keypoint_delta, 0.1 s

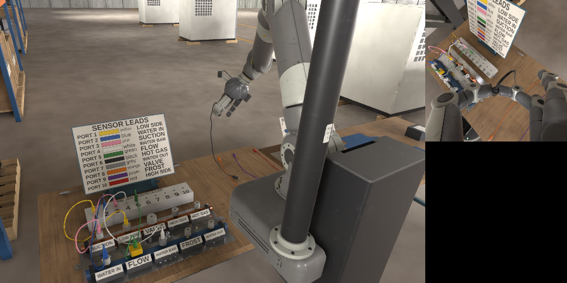R 36 474 1199, -55 83 9, 36 13 92, 7, tips 0 -18 157, 30 94 177, 0 12 159, -30 94 176. Base. Camera 898, 1 45 89, 100 -3 0

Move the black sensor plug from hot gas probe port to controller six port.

R484550485473476506466476494t500515492i500501500m500475482r500500500 B500500500
